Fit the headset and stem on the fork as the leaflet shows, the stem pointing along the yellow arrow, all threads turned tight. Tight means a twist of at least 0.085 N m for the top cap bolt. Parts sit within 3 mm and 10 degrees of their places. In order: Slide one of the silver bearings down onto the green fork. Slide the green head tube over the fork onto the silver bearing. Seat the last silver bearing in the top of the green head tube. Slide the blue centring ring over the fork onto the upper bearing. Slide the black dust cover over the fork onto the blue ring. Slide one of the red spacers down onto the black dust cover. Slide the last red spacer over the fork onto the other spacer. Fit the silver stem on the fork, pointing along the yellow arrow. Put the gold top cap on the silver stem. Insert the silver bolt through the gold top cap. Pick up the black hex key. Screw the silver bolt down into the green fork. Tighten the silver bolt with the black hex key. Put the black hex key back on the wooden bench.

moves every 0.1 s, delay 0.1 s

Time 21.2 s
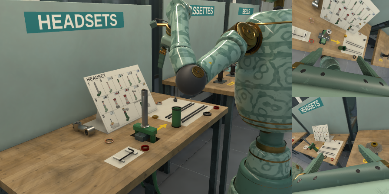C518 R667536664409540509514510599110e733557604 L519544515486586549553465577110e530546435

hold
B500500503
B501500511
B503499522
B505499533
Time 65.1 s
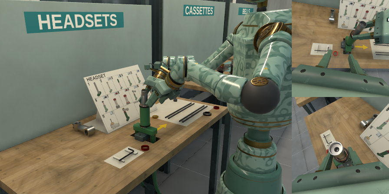C518 R492596523445575463443500582048e570577594 L505584490455576547572500569052e568549403

R501493500
hold
hold
hold
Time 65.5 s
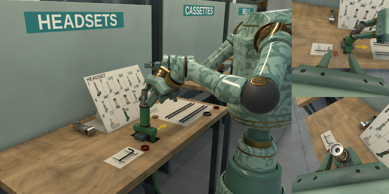C518 R492594523445575463443500582048e569577594 L505584490455576547572500569052e568549403

R500499500500500500484
hold
hold
hold
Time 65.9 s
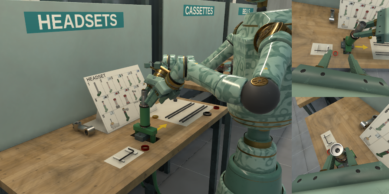C518 R492594523445575463443500582032e569577594 L505584490455576547572500569052e568549403

R500502501
R500505500
R501508500
R501509500
R501511501
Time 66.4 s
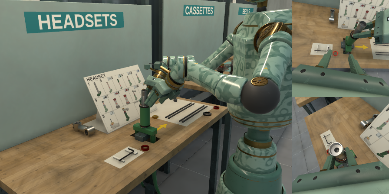C518 R492596523444574462443499582032e570577594 L506584490455576547572500569052e568549403

R501515501
R501516501
R501516501
hold
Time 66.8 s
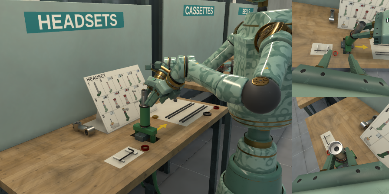C518 R492596523443572461443499582032e570578595 L506584490455576547572500569052e568549403

hold
R501508501502500496520
R503500502
R517495512
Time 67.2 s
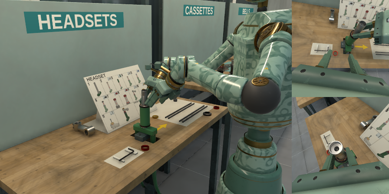C518 R493596523445574463443499582052e570577595 L506584490455576547572500569052e568549403

R532488523e518510522
R538494533500503500500
R534502540500507500500
R529508544500509500500
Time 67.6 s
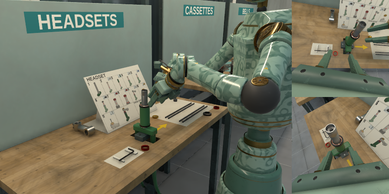C518 R506594537443574465448500585052e580582607 L506584490455576547572500569052e568549403

R527510547500510500500e537509533
R526510548500510500500e539507531
R523510549500510500500e539502532
R520511551500511500500e539496533
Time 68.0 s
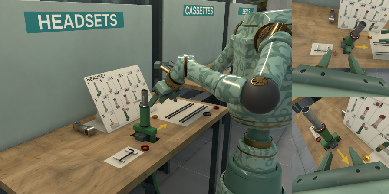C518 R516598558438574474461500592052e596585622 L506584490455576547573500569052e568549403

R518511551500511501500e539492532
R515511551500511501500e538489529
R513511553500511500500e535486527
R509512554500511500500
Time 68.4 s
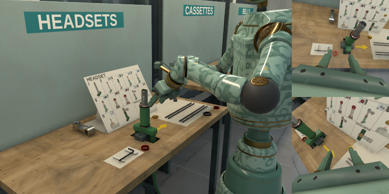C518 R522603582434573484477500597052e612580636 L506584490455576547572500569052e568549403

R505512553500511501500
R502512553500512501500
R499512554501512500500e518486513
R495512554501512500500e512490509
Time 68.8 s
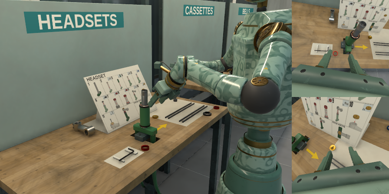C518 R522610609431573498497500600052e622572645 L506584490455576547572500569052e568549403

R491512553500512501500e506492507
R487512551500511501500e500495504
R485511552501511500500e495498501
R481510551501511500500
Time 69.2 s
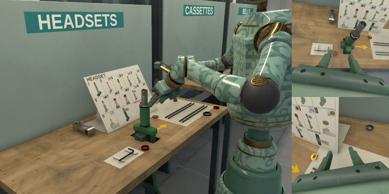C518 R516614629431572508512500599052e623570648 L505584490455576547572500569052e568549403

R478511549500511501500
R475511547500511501500
R473510545501511501500
R471510544501510501500
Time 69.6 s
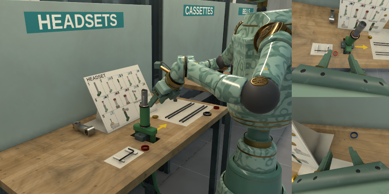C518 R503620652433571521530500595052e614571645 L505584490455576547572500569052e568549403

R469510543500510500500
R468512540500510500500
R471515534501509501500
R481516521501505501500
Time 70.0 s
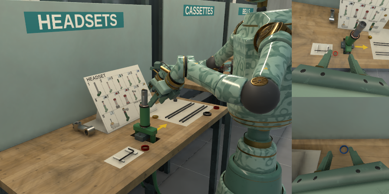C518 R491625667436571529542500591052e596572639 L505584490455576547572500569052e568549403

R490515509
R496509501
R499502499
hold
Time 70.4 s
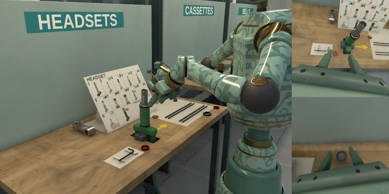C518 R488629670436571530543500590052e592571637 L505584490455576547572500569052e568549403

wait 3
R500500499
hold
hold
R500500500
hold
hold
R500507499
R500514498
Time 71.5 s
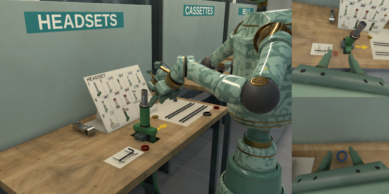C518 R488631669436571530543500590052e591572636 L505584490455576547572500569052e568549403

R500515499
R501512500500501500500
R501506500
R500501499
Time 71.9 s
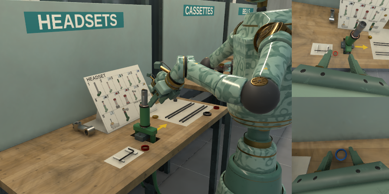C518 R488636669436571531543500590052e589573634 L505584490455576547572500569052e568549403

hold
hold
R500499500500500500460
R501499500500500500460
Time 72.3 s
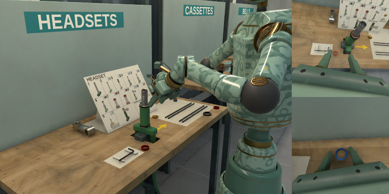C518 R488636669436571531543500590052e589573633 L505584490455576547572500569052e568549403

R501500500500500500460
hold
R500500500
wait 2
R501492500e504502501
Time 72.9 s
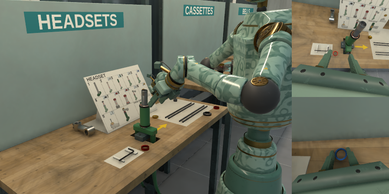C518 R488636669436571531543500590037e589573634 L505584490455576547572500569052e568549403

R503483497500499500500
R514478486500496500500
R525478473500494500500
R531480464500492500500
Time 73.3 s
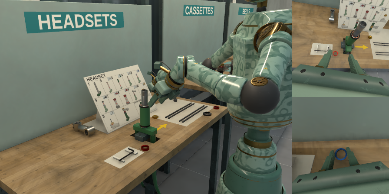C518 R493629665435571529540500592037e601574639 L505584490455576547572500569052e568549403

R532482458500490500500
R529483455499489500500e536497511
R526484454499490499500
R522483452500490499500
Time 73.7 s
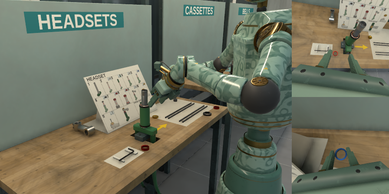C518 R506621647432571519527500596037e617573645 L506584490455576547572500569052e568549403

R519482450500489500500
R516481449499488500500
R512481449499489500500e504500500
R508481448500489500500e497506495
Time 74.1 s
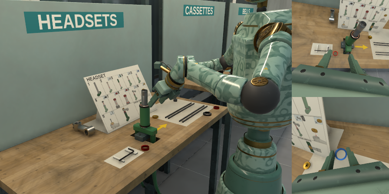C518 R515611623429571507509500600037e622571646 L506584490455576547572500569052e568549403

R504480447500489500500e491508493
R501480448499489500500e484509491
R498480448499489500500e479511488
R495480449500489500500e474512485
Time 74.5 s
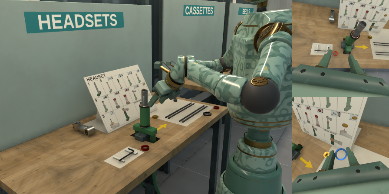C518 R517603600429571495493500600037e616576642 L506584490455576547572500569052e568549403

R493480449500489500500e470512482
R491480449500489500500e466511478
R489480450500490500500e464509476
R486480450499490500500e461506474
